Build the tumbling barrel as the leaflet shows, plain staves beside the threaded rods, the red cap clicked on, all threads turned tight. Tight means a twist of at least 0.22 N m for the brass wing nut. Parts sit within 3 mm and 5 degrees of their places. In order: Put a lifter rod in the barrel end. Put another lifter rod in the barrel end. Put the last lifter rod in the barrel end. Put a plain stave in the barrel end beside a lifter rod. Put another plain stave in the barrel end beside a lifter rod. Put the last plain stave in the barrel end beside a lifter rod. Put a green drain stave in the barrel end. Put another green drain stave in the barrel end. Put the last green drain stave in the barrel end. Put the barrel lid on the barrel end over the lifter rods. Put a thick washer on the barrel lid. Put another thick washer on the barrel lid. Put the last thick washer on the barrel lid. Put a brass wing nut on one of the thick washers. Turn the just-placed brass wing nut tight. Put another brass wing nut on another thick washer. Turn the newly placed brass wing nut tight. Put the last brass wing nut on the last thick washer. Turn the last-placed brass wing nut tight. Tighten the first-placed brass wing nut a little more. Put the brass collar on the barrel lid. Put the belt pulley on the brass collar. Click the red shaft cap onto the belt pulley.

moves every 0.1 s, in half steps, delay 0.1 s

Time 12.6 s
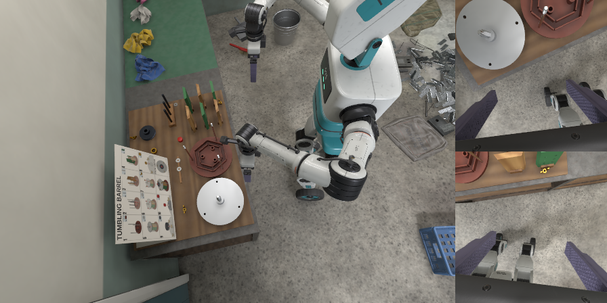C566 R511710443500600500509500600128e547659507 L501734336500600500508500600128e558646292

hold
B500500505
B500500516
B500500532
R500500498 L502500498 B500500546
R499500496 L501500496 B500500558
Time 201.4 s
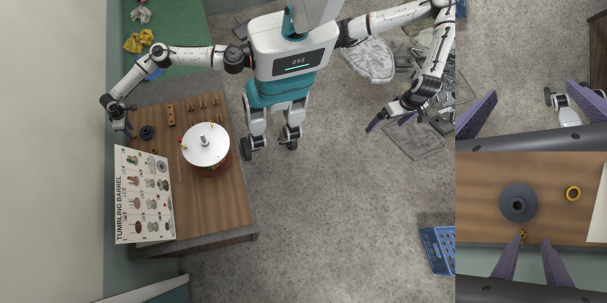C566 R343769399488599498514500401037e412685443 L644734372500600500402500478128e669646440

R501502504502500498500
R498504500
hold
R502498498500500498500
hold
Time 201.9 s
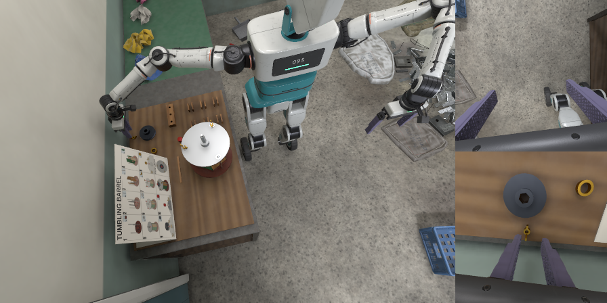C566 R342769400487599498514500401037e412685442 L644734372500600500402500478128e669646440

R500502500500500500500
R494510503499498506500
R489518506498496514500
R487520508497496519500
R489518508497496517500
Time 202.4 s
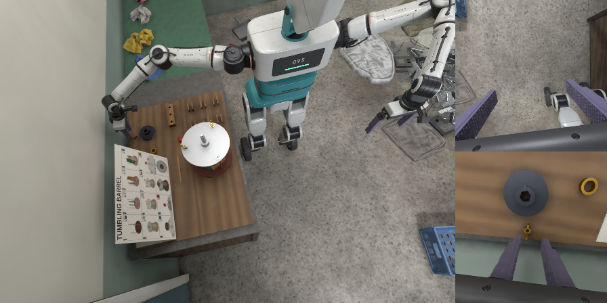C566 R341771400481598497516500401037e412684445 L644734372500600500402500478128e669646440

R493512505498498511500
hold
hold
hold
R500518500
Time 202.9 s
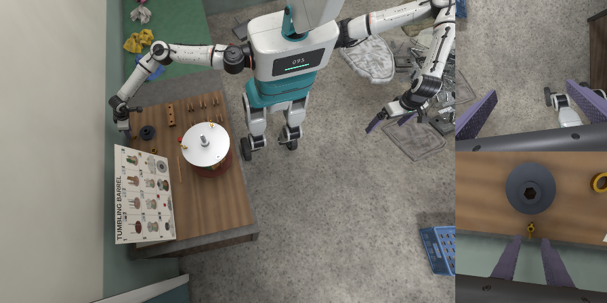C566 R339774401473596495518500402037e413683449 L644734372500600500402500478128e669646440

R500536502
R498546500
R498546502500500502500
R500538500
R500528500500500500463
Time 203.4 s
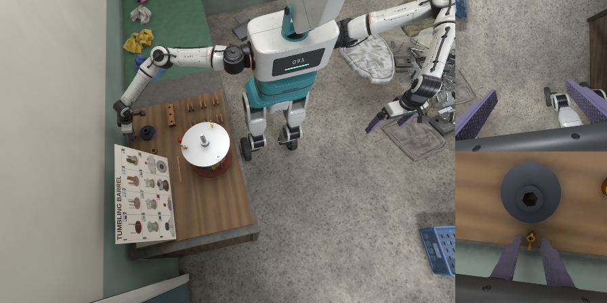C566 R339785402473596495518500402037e412687445 L644734372500600500402500478128e669646440

R500516500
hold
R500500502
hold
hold
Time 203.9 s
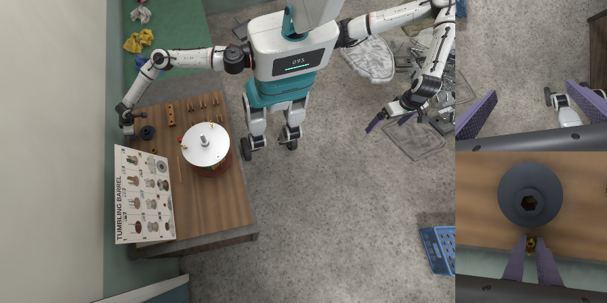C566 R339787402473596495518500402015e412688444 L644734372500600500402500478128e669646440

R500496500
R502474498e500496514
R510454496502494500500
R538446485506478497500
R567444475509460494500
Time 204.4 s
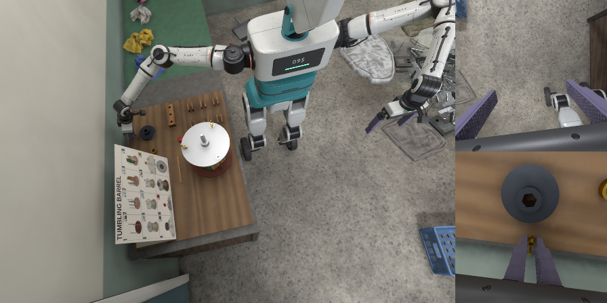C566 R341780401473596495522501402015e412686447 L644734372500600500402500478128e669646440

R582442468511452492500
R585444465511450490500e509474527
R587444465511448490500e508482523
R587444465509446490500e508486521
R589444465508448488500e506486513
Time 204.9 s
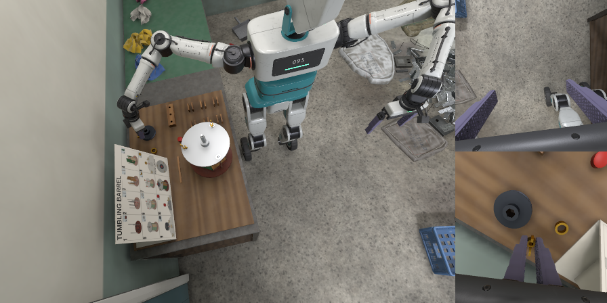C566 R366763391483598494567507426015e415677457 L644734372500600500402500478128e669646440

R589444465506448489500e503492508
R589444465507446491500
R588444467505446491500
R589444465504448489500
R589444465502448489500
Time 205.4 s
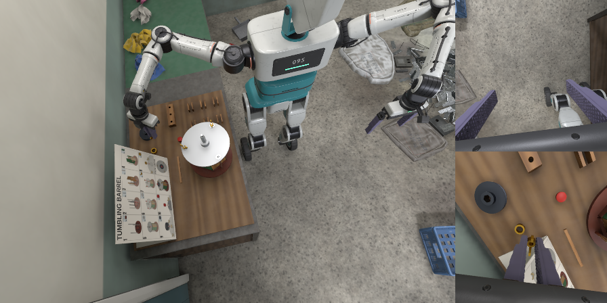C566 R387748383492599493593505463015e416674458 L644734372500600500402500478128e669646440

R589444465500446490500
R589446465501446492500e492512477
R593452462498444490500
R597462461498442490500
R601474461496440490500
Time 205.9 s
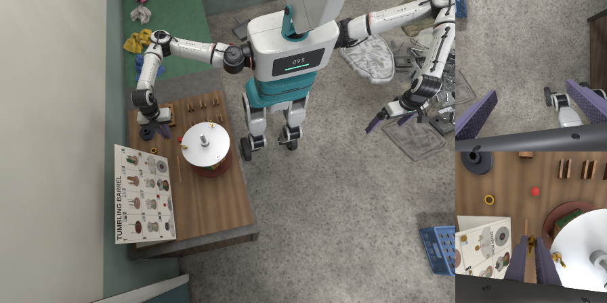C566 R415733371505600493598497520015e414676451 L644734372500600500402500478128e669646440

R603484458494438491500
R603492458492438491500
R603498458490438491500
R603500460488438490500
R603500460488440490500
